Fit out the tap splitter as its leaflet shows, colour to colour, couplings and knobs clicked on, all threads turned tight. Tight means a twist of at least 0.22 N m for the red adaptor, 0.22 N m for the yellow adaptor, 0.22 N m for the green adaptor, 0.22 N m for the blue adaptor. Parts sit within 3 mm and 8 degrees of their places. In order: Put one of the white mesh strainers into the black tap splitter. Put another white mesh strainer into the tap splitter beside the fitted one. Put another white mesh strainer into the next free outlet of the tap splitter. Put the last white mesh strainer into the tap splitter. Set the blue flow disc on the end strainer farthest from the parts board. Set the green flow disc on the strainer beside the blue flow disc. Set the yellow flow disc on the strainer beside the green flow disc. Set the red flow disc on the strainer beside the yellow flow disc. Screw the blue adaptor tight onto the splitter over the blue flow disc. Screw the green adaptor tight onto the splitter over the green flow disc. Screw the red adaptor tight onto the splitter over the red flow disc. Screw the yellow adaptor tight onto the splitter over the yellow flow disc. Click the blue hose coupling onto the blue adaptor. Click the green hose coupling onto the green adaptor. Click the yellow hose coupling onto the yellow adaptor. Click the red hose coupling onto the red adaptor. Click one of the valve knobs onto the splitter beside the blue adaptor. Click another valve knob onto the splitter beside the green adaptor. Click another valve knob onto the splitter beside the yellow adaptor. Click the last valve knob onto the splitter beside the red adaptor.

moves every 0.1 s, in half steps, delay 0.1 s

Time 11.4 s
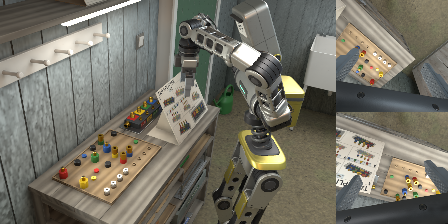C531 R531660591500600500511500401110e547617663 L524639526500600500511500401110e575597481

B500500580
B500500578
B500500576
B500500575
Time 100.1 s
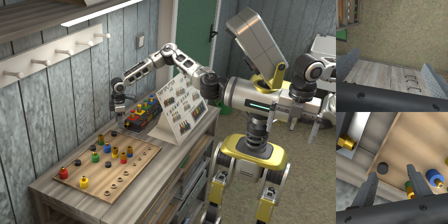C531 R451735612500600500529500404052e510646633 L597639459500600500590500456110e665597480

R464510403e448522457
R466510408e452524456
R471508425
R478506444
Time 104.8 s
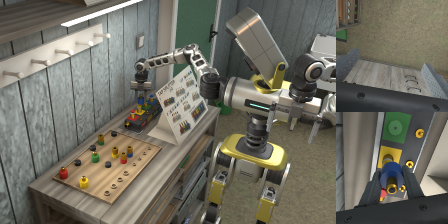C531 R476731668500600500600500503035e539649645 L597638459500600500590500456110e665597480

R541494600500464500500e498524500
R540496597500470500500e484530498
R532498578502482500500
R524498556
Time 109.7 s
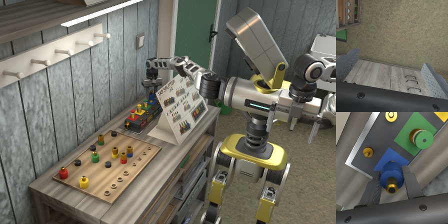C531 R488741697500600500404500470035e529665642 L597639459500600500590500456110e665597480

R500502500500604500500
R500502500500604500500e496492497
R500502500500604500500
R500502500500604500500
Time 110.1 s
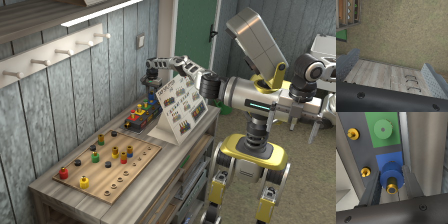C531 R488741697500600500412500547035e529664642 L597638459500600500590500456110e665597480

R500502500500604500500
R500502500500604500500
R500502500502604500500
R500502500502604500500
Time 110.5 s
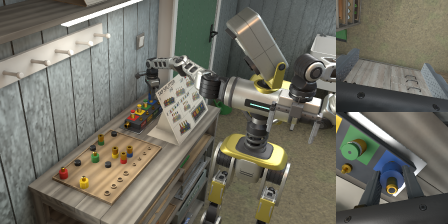C531 R488741697500600500471500596035e528664642 L597639459500600500590500456110e665597480

R500502500500604500500
R500502502500598500500
R500502502502562500500
hold
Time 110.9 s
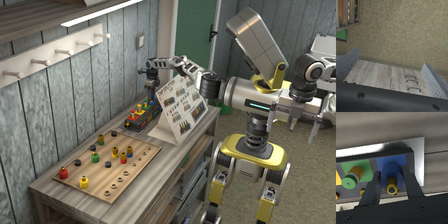C531 R488741697500600500542500591035e528664642 L597639459500600500590500456110e665597480

hold
hold
R500500500500500500510
hold
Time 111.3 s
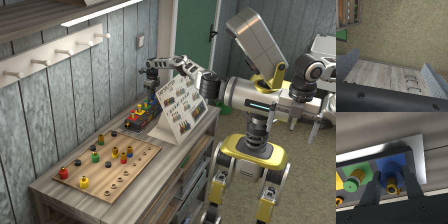C531 R488741697500600500545500589036e529664642 L597639459500600500590500456110e665597480

R500500502
hold
R500500500500476500500
R500500500500436500500
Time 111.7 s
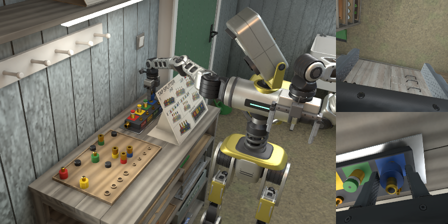C531 R488741698500600500543500590045e528664642 L597638459500600500590500456110e665597480

R500500500500408500500
R500500500502400500500
R500500500500398500500e500494498
R500498502500398500500
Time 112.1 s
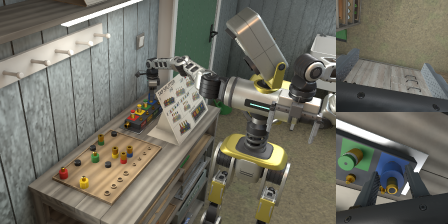C531 R488741697500600500477500597045e530664643 L597639459500600500590500456110e665597480

R498498502500398500500
R500500500500398500500
R500500500500398500500
R500500498500398500500
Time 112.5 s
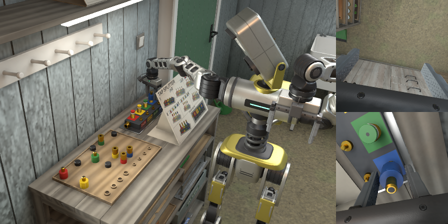C531 R488741698500600500416500554045e529665642 L597638459500600500590500456110e665597480

R500502498500398500500
R500502500500398500500
R500500500500398500500e496498499
R502500500500398498500
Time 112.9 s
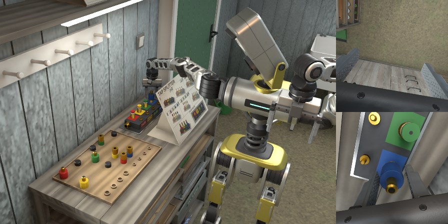C531 R488741697500600500402500479045e530666643 L597638459500600500590500456110e665597480

R500500500500398498500
R500500500500398500500
R500500500500398500500
R500500500500398500500
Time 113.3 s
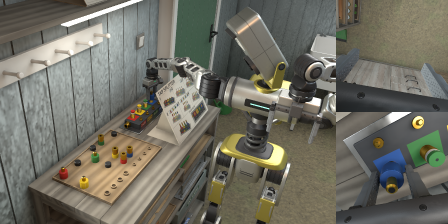C531 R488741697500600500444500417045e530666642 L597639459500600500590500456110e665596480

R500500500500398500500
R500500500500398500500
R500500500500398500500e498498502
R500500500500398500500
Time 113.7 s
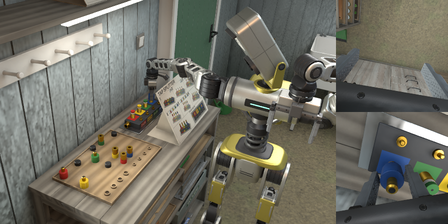C531 R488741697500600500518500402045e531667643 L597639459500600500590500456110e665596480

R500500500500398500500
R500500500500398500500
R500500500500422500500
R500500500500462500500
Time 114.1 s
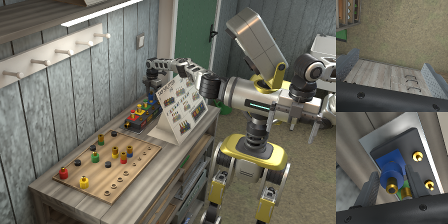C531 R488741697500600500581500441045e531667643 L597638459500600500590500456110e665597480

hold
hold
R498500500500502500481
hold
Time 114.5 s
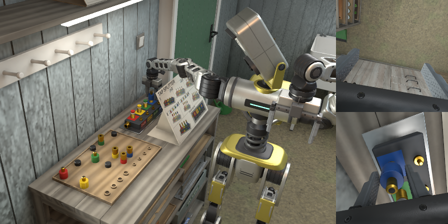C531 R488741697500600500586500449045e531667643 L597638459500600500590500456110e665597480

R500500500
hold
R500500500500522500500
R500500500500564500500
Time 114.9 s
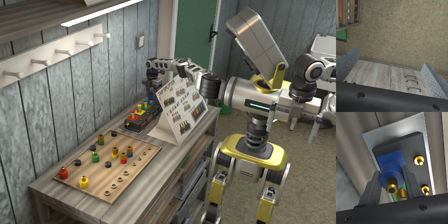C531 R488741697500600500586500448036e531667643 L597639459500600500590500456110e665597480

R500500500500592500500e498494500
R500500500500600500500
R500500500500602500500
R500500500500604500500
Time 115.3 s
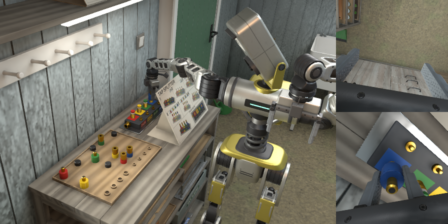C531 R488741697500600500532500405036e530666643 L597639459500600500590500456110e665597480

R500500500500602500500
R500500500500602500500e496494499
R500500500500602500500
R500500502500602500500
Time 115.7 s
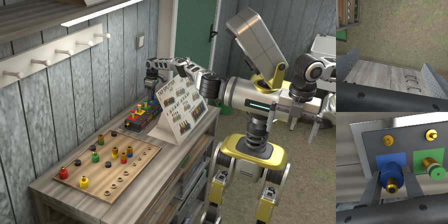C531 R488741697500600500457500410036e530666643 L597638459500600500590500456110e665597480

R500500502500602500500
R500500502500602500500
R500500502500602500500e498492500
R500500502500602500500
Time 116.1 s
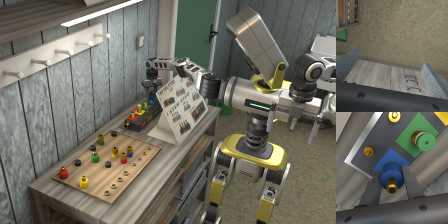C531 R488741697500600500406500465036e530666642 L597639459500600500590500456110e665597480

R500500502500602500500
R500500502502602500500
R500500502502602500500
R500500502500604500500
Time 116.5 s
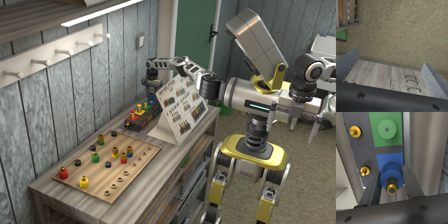C531 R488741697500600500409500541036e530665643 L597638459500600500590500456110e665597480

R500500502500602500500
R500500502502602500500e494492501
R500500502500602500500
R500500502500602500500
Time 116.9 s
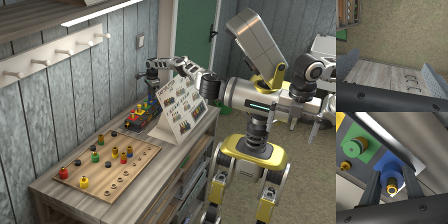C531 R488742697500600500463500593036e529665642 L597638459500600500590500456110e665597480

R500500500502602500500
R500500500500602500500
R500500500500580500500
R500500500500538500500
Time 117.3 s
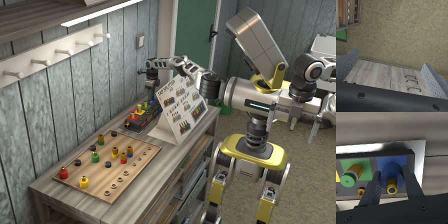C531 R488742697500600500537500593036e529664642 L597639459500600500590500456110e665597480

hold
hold
R500500500500500500510
hold
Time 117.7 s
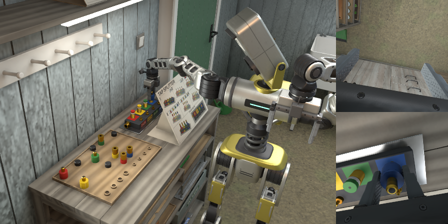C531 R488742697500600500545500589038e529664642 L597639459500600500590500456110e665597480

hold
hold
R500500500500492500500
R500500500500456500500
R500500500500420500500e498498500
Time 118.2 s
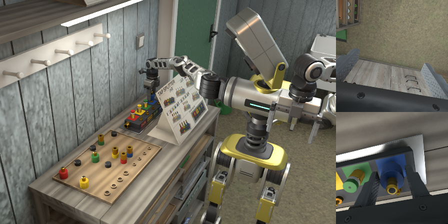C531 R488742697500600500543500590046e529664642 L597639459500600500590500456110e665597480

R500500502500402500500
R500498500500398500500
R500500498500398500500
R500500500500398500500
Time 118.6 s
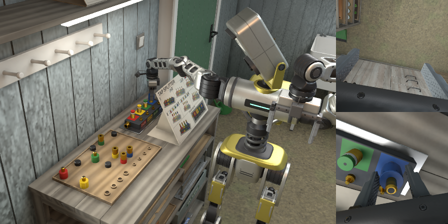C531 R488741697500600500477500597046e529665642 L597639459500600500590500456110e665597480

R500500500500398500500
R500500500500398500500e498498500
R500500500500398500500
R498500500500398500500
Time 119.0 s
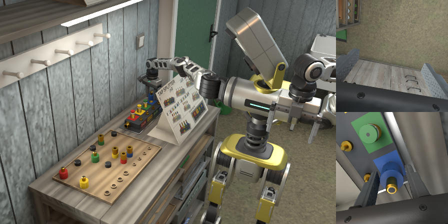C531 R488741697500600500421500561046e529665642 L597638459500600500590500456110e665597480

R500502500500398500500
R500500500500398500500
R500500500500398500500
R500500500500398500500
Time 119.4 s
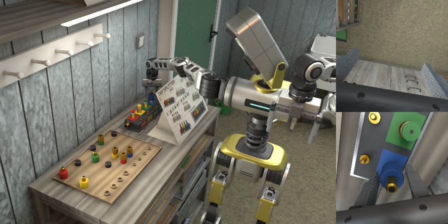C531 R488742698500600500401500489046e529666642 L597639459500600500590500456110e665597480

R500500500500398500500e498496500
R500500500500398500500
R500500500502398500500
R500500500500400500500
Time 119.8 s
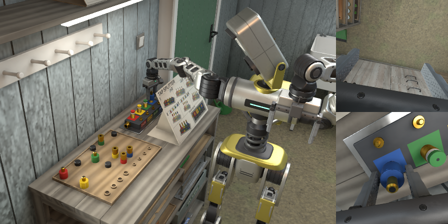C531 R488741698500600500445500417046e529666642 L597639459500600500590500456110e665597480

R502500500500400498500
R500500500500398500500
R500500500500398500500
R500500500500398500500
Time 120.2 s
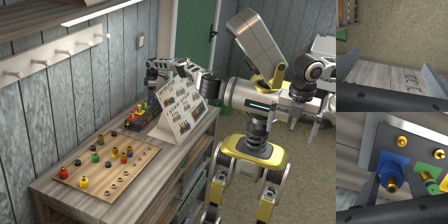C531 R488741697500600500518500402046e530667642 L597638459500600500590500456110e665597480

R500500500500398500500e498496500
R500500500500406500500
R500500500500440500500
R500500500
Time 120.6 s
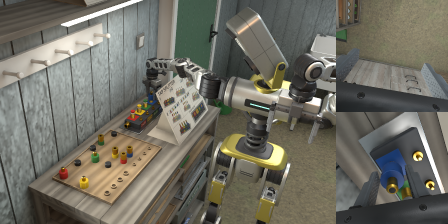C531 R488741698500600500580500440046e530667642 L597638459500600500590500456110e665597480

hold
R500500500500500500480
hold
hold
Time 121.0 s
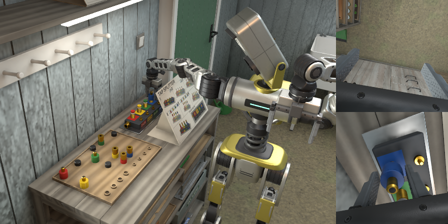C531 R488741698500600500586500448046e530667642 L597639459500600500590500456110e665597480

hold
R500500500502508500500
R498500500502544500500
R500500500500582500500
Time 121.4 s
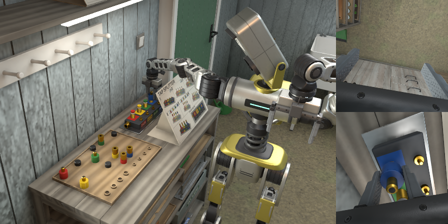C531 R488741697500600500584500446036e531667643 L597639459500600500590500456110e665597480

R498500500500598500500
R498500502500600500500
R498500502500602500500
R498500502500602500500e494492497
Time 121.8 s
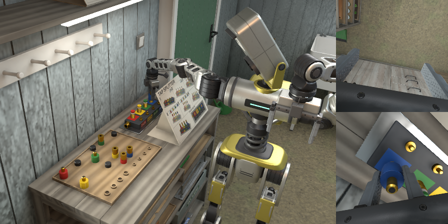C531 R488741697500600500532500405036e530667642 L597639459500600500590500456110e665597480

R498500500500602500500
R498500502500602500500
R498500502500602500500
R498500502500602500500
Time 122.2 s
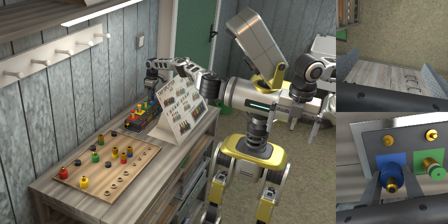C531 R488742697500600500457500410036e530666642 L597639459500600500590500456110e665597480

R498500502500602500500
R498500502500604500500
R500500502500604500500e498492498
R500500502500602500500
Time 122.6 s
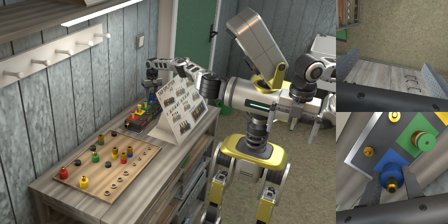C531 R488742697500600500410500456036e530666642 L597639459500600500590500456110e665597480

R500500502500602500500
R500500502500602500500
R500500502500602500500
R500500502500602500500
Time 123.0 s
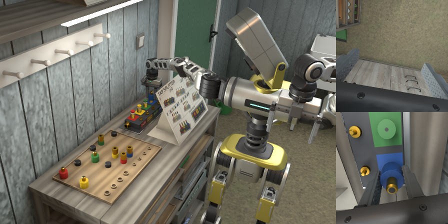C531 R488742697500600500409500541036e529666642 L597639459500600500590500456110e665597480

R500500502500602500500e496492497
R500500502500602500500
R500500502500602500500
R500500502500604500500
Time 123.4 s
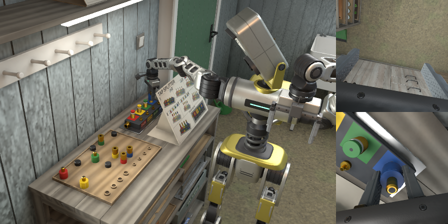C531 R488742697500600500454500589036e529665642 L597639459500600500590500456110e665597480

R500500502500604500500
R500500502500594500500
R500500502500558500500
R500500500500522500500
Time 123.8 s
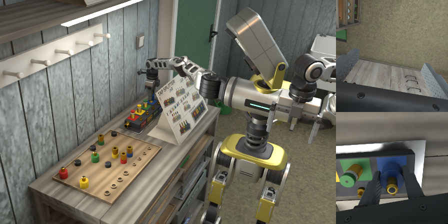C531 R488742697500600500537500593036e528665642 L597639459500600500590500456110e665597480

hold
hold
R500500502500500500510
hold
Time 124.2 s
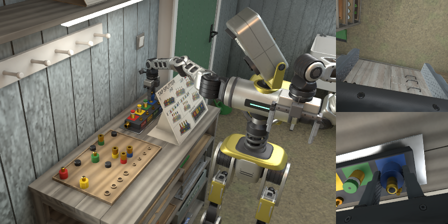C531 R488742697500600500546500589036e529665642 L597639459500600500590500456110e665597480

R500500500
hold
R500498500500492500500
R500500500500456500500
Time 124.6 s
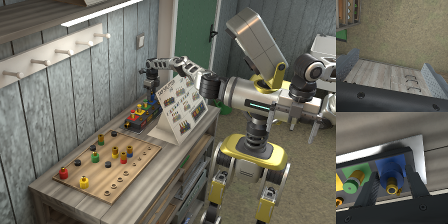C531 R488742698500600500546500589046e528665642 L597638459500600500590500456110e665597480

R500500500500418500500e498496500
R500500500500402500500
R500500500500398500500
R500500500500398500500
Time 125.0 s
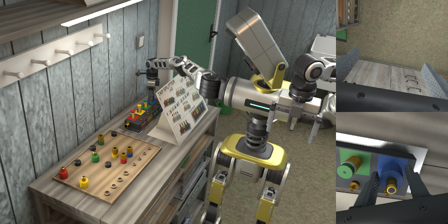C531 R488742698500600500496500600046e528664642 L597638459500600500590500456110e665597480

R500500500500398500500
R500500500500398500500
R500500500500398500500
R500500500500398500500e498498500
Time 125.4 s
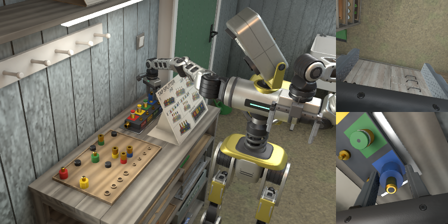C531 R488742698500600500427500569046e529666642 L597639459500600500590500456110e665597480

R500500498500398498500
R500500500500398498500
R500500500500398500500
R500500500500398500500
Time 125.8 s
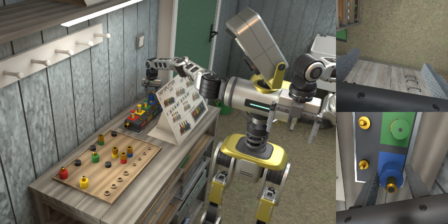C531 R488742698500600500400500498046e529666642 L597639459500600500590500456110e665597480

R500500500500398500500
R500500500500400500500
R500500500500400500500e498500502
R500500500500398500500
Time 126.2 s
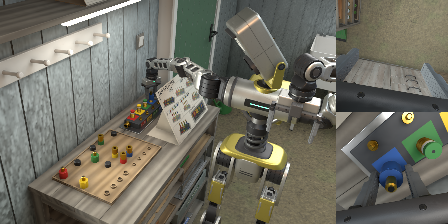C531 R488742697500600500429500429046e530667642 L597639459500600500590500456110e665597480

R500500500500398500500
R500500500500398500500
R502500502500398500500
R502500500500398498500e496498499
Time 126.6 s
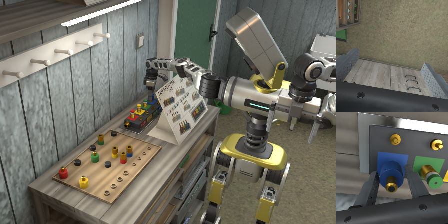C531 R487742697500600500499500400046e530667642 L597639459500600500590500456110e665597480

R498500500500398500500
R498500500500398500500
R500500500500406500500
R502500500500440500500
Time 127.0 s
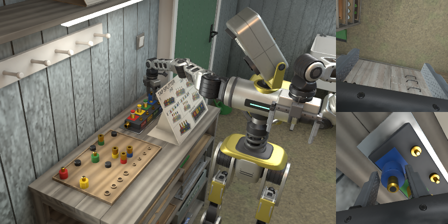C531 R487742698500600500569500428046e529667642 L597639459500600500590500456110e665597480

hold
hold
R500500500500500500481
hold
